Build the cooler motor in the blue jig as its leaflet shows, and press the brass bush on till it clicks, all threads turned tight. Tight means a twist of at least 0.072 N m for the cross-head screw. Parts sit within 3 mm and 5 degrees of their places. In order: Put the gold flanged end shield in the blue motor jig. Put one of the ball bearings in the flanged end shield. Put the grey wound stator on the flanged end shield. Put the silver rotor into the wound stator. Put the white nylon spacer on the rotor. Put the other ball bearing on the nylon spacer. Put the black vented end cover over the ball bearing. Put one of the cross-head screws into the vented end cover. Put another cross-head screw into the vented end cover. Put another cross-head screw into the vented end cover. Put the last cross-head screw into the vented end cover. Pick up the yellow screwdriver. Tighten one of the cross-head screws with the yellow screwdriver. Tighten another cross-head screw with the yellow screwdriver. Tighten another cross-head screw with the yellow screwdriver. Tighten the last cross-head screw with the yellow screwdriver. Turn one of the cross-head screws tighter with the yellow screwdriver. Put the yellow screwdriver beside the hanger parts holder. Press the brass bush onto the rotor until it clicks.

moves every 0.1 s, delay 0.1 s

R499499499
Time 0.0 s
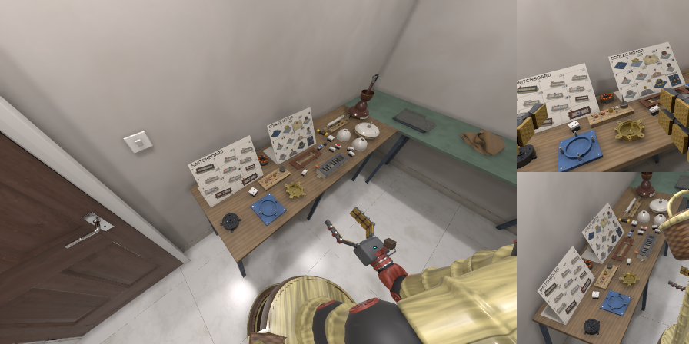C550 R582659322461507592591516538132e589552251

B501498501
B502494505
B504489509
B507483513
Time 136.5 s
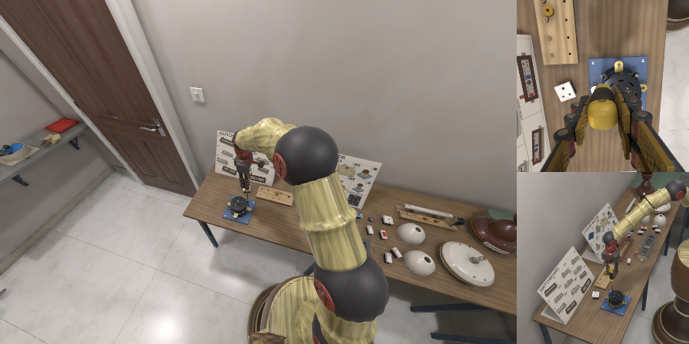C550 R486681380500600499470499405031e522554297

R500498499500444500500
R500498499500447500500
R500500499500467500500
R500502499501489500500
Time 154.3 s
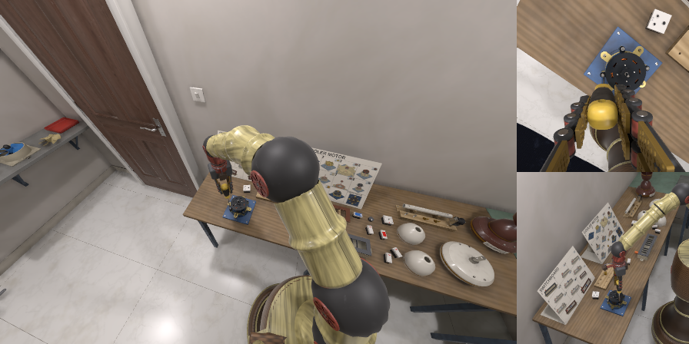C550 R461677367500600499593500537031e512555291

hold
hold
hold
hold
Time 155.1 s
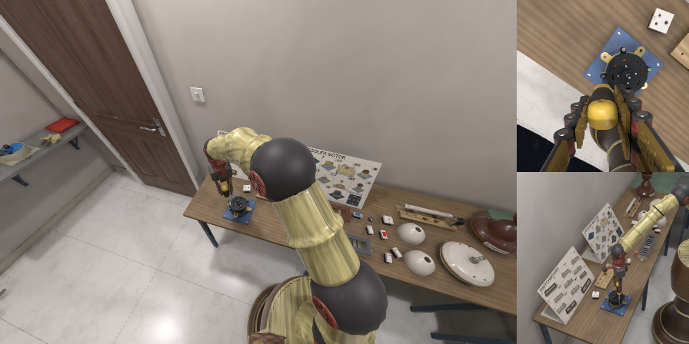C550 R461680367500600499593500537031e512556291

hold
hold
R501501499501523500500
R502501499501546500500
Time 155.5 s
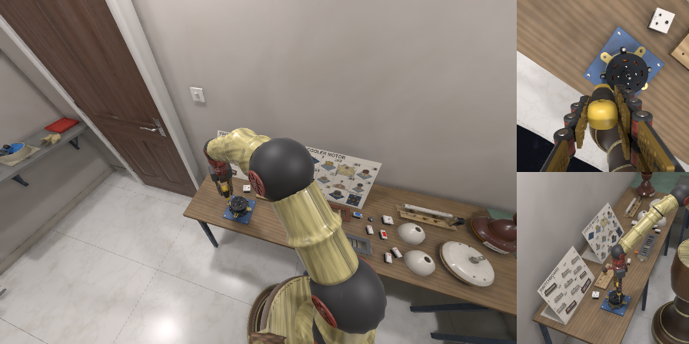C550 R461681367500600499593500537031e511556292

R502501499501554501500
R502501499501555501500
R502501499501556501500
R502500498501556500500
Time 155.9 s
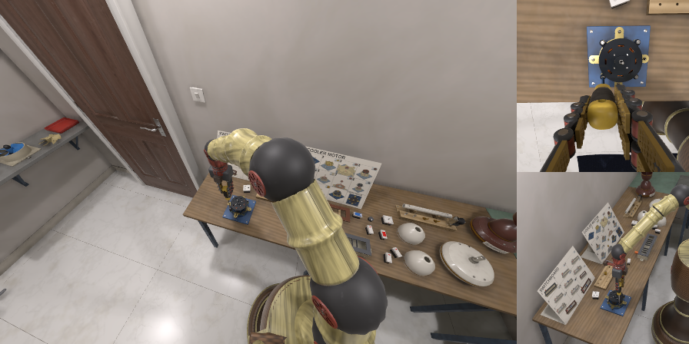C550 R461681367500600500596500473031e511556292

R501500498501555500500
R501500498501555501500
R502500498501555501500
R501500498501556501500
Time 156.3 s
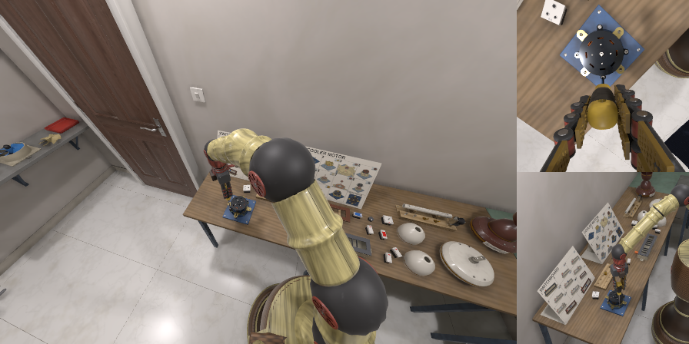C550 R461681367500600500535500406031e511556292

R501500498501556501500
R501500498501555501500
R500500499501555501500
R500501499501555500500
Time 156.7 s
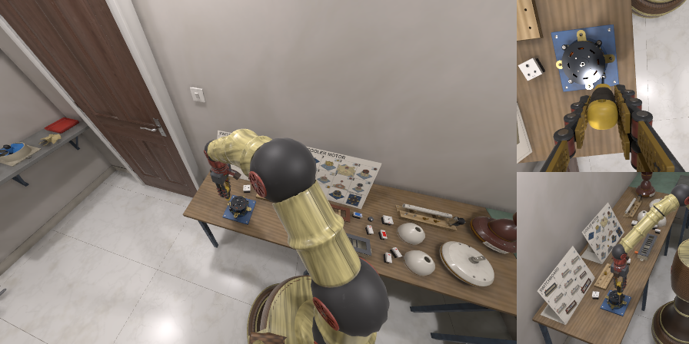C550 R461681366500600500454500411031e512556291

R500500499501555500500
R500500498502556500500
R501500498502556500500
R501500499502555500500
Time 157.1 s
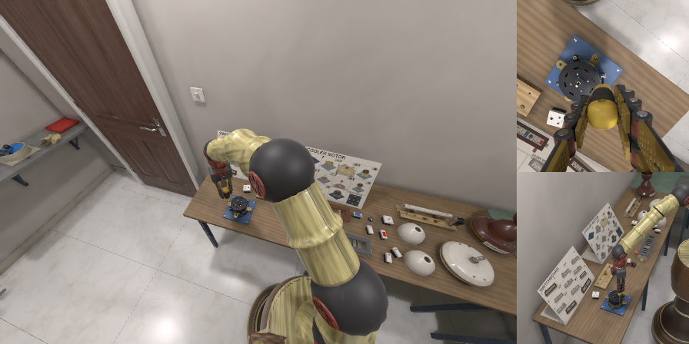C550 R461681366501600500403501475031e511556291

R501500500501555500500
R500500500501555500500
R500500499501555500500
R500500499502556499500
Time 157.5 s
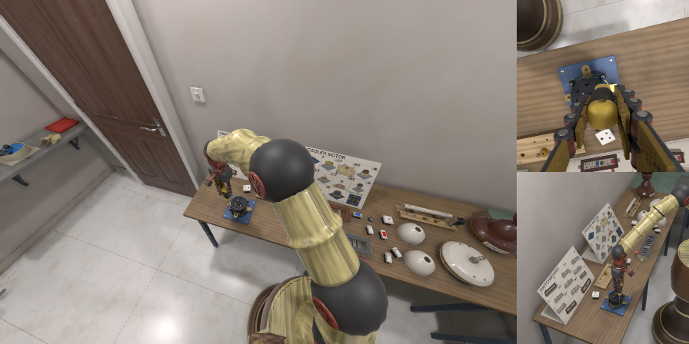C550 R461681366500600499417501555031e511556292

R501500499501556500500
R501500500501555500500
R501500500501555500500
R501500500501555500500
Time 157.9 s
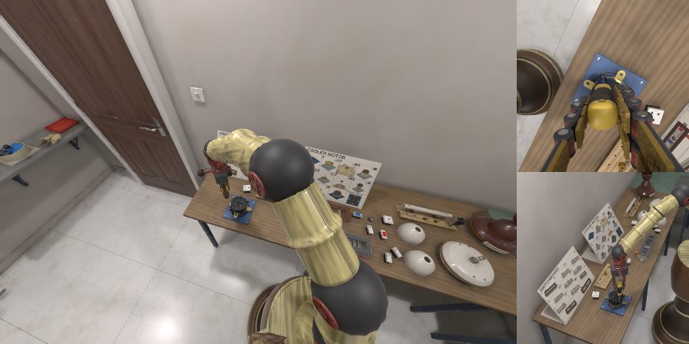C550 R460681366500600499486501599031e511556292

R501500500501555500500
R501500500501552500500
R501500499501532500500
R501500499501511500500
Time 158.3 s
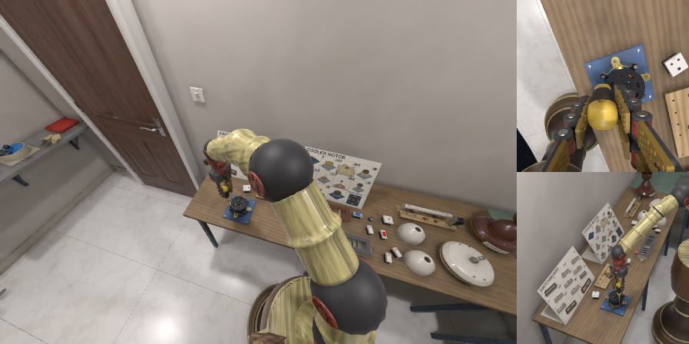C550 R460681367500600499562501578031e511557292

hold
hold
R501497499500496500500
R501495498500489500500
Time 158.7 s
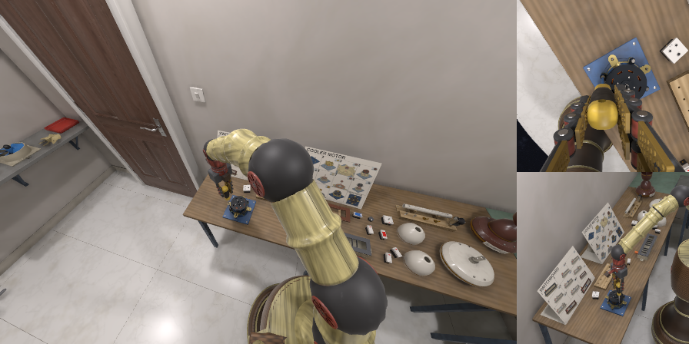C550 R460681367500600499570500572031e511557292

R501495498501471501500
R501496497501453501500
R502497497500445500500
R501498498500443499500
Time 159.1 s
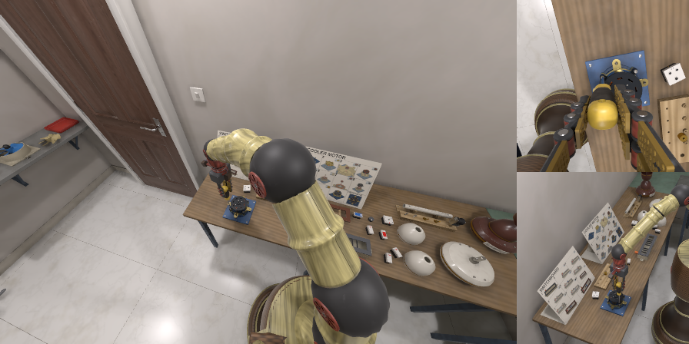C550 R460680366500600500534500594031e512556291

R501498498500443500500
R501498498499444500500
R502498498499444500500
R502498498500443500500
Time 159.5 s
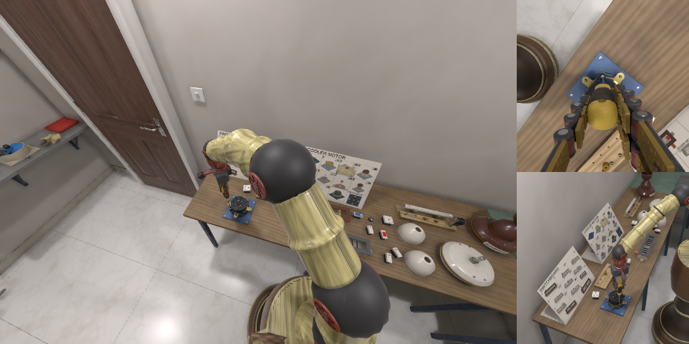C550 R461680366501600500451500587031e512556291

R502498498500443500500
R502498498500443500500
R502498499500443500500
R503498499500443500500
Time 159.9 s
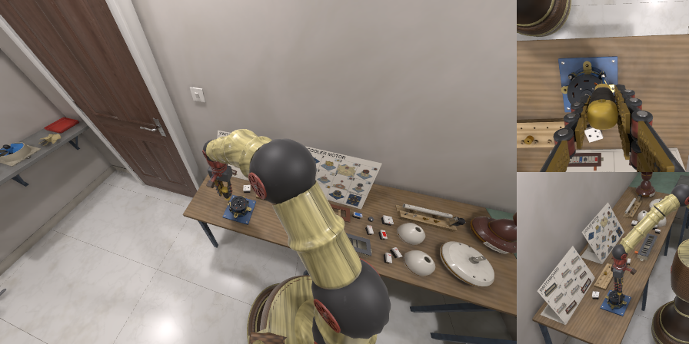C550 R461680366501600500402501519031e512555290

R502498500500443500500
R502498500500443500500
R502498500500443500500
R502498500500444500500
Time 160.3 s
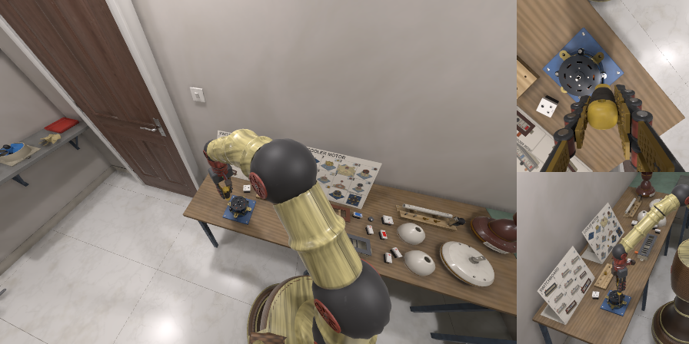C550 R461680366500600500416501446031e512555290

R501498500500444500500
R501498500500443501500
R501498500500443501500
R501498500501443500500
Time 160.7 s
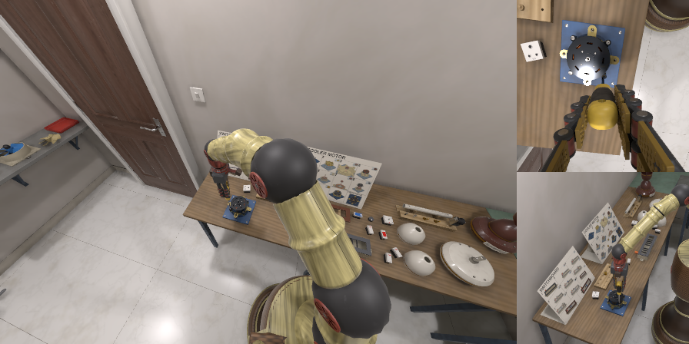C550 R462680366500600500497500400031e512556291

R500497499501443500500
R500498499500447500500
R501501499500467500500
R501503499
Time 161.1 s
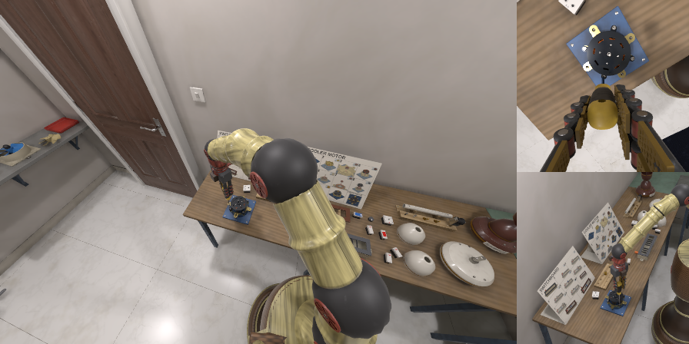C550 R461680367500600500573500432031e512556291

hold
R501501499
hold
hold
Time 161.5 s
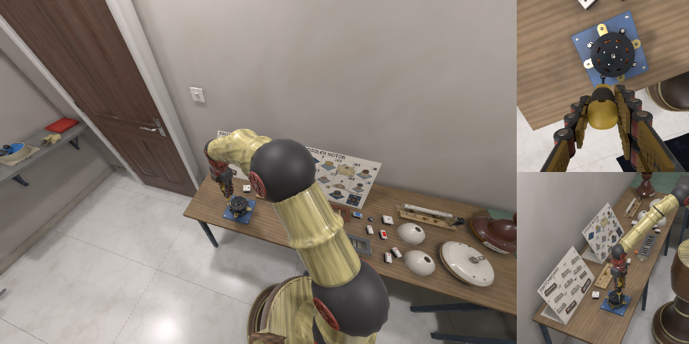C550 R461681367500600500579500439031e511556292

R501500499501524501500
R502500498501549501500
R501500498501558501500
R501500498501559500500
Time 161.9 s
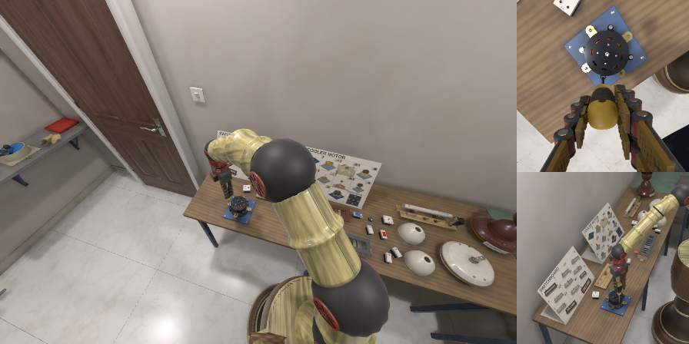C550 R461681367500600500553500415031e512556292

R501500498501559500500
R501500498501558501500
R501500498501558501500
R501500499501559501500
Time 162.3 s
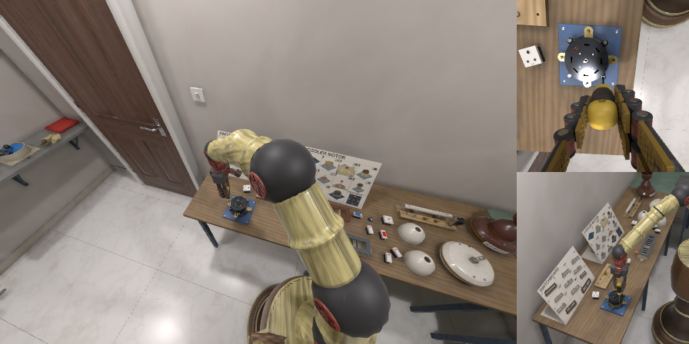C550 R462681366500600500470500405031e512556291

R500500499502559500500
R500500498502559500500
R500500498502559500500
R501500499502559500500
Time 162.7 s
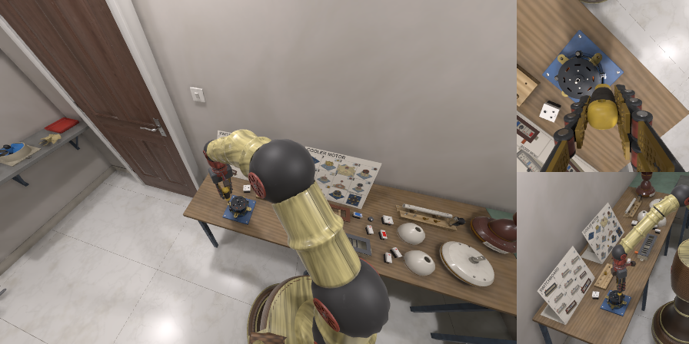C550 R461681366501600500407501463031e511556291

R501500500501559500500
R501500500501559500500
R500500499502559500500
R500500499502559499500
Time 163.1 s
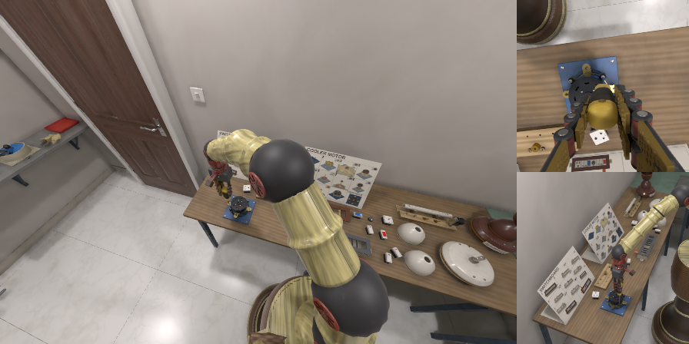C550 R461681366500600499412501548031e511556292

R500500499501559500500
R501500500501559500500
R501500500501558500500
R501500500501558500500
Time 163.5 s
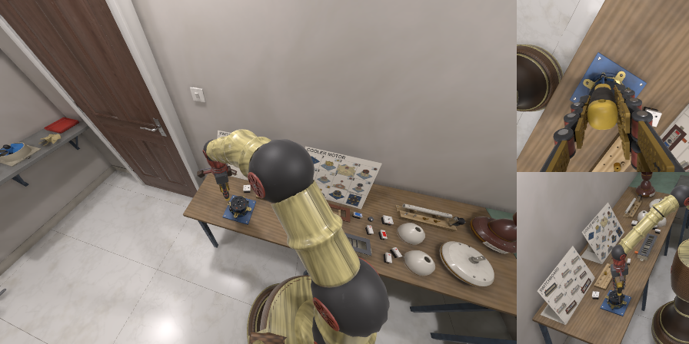C550 R460681366500600499481501598031e511557292

R501500500501559500500
R502500500501555500500
R501497499501531500500
R501494499501502500500
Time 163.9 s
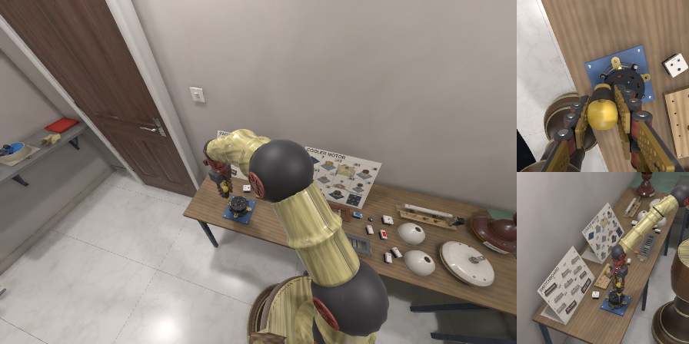C550 R460681367500600499561501579031e511557292

R501494498500473500500
R501496498500453500500
R501498497500445500500
R501498497500443500500
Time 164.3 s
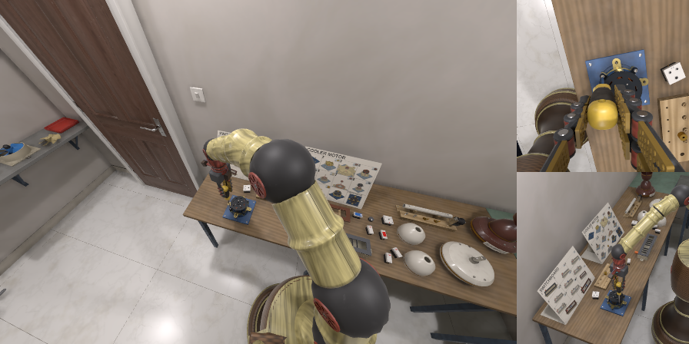C550 R461680366500600500534500594031e512556291

R501498498500443500500
R501498498500444500500
R502498498500444500500
R502498498500443500500
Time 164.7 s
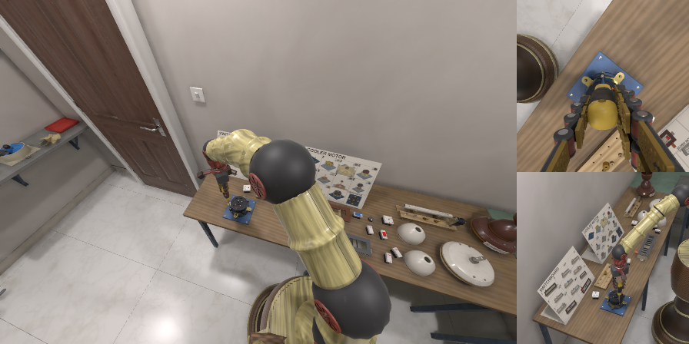C550 R461680366501600500451500587031e512556290

R502497498499443500500
R502497498499443500500
R503498499500443500500
R503498499500443500500
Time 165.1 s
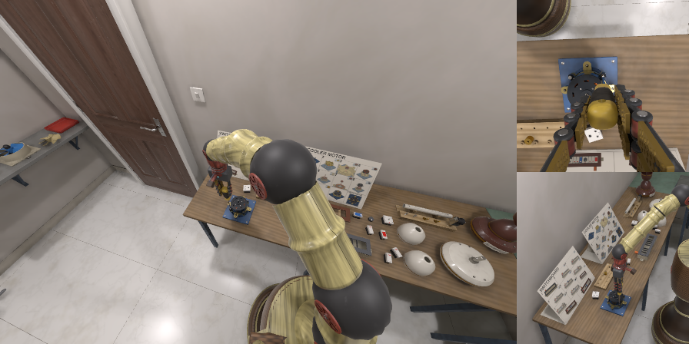C550 R461680366500600500402500519031e512556290

R502498499500443500500
R502498500500443500500
R502498500500443500500
R501498500500443500500
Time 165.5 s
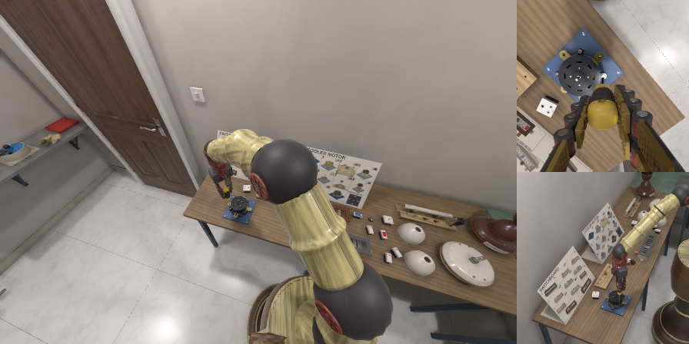C550 R462680366500600501422501437031e512556290

R501498500500444500500
R501498500500444500500
R501497500500443501500
R501497500500443501500
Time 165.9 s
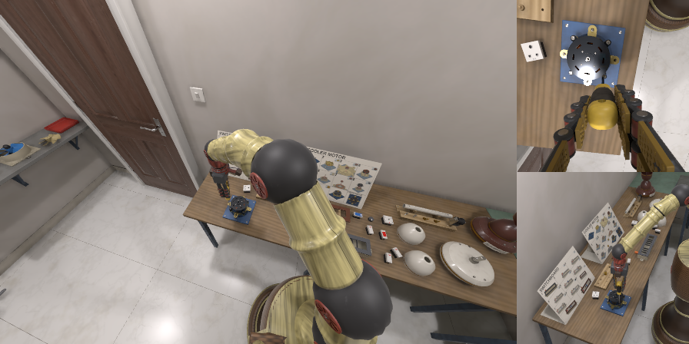C550 R462680366500600501497501400031e512556290

R501498499500443500500
R501499499501447500500
R500501499501467500500
R501503499500489500500
